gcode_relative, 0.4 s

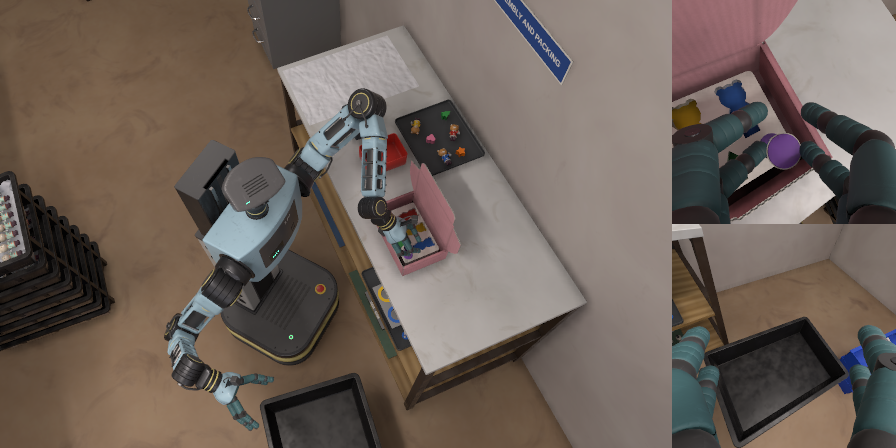R 318 -445 936, 84 13 -53, 27 -94 19, 112, tips 19 -66 131, 19 66 131, -19 66 131, -19 -66 131. L 477 199 911, 62 11 -78, 37 -91 17, 25, tips 19 21 131, 19 -21 131, -19 -21 131, -19 21 131. Base. Camera 668 -530 2519, -25 38 -89, 87 49 -3

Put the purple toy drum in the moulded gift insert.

T1 G91 G1 X-0.1 Y0.3 Z0.2
T2 G91 G1 X2.0 Y3.8 Z-29.9 A0.0 B0.0 C0.0 S24.8
T2 M100 (middle) 0.0 1.1 1.2
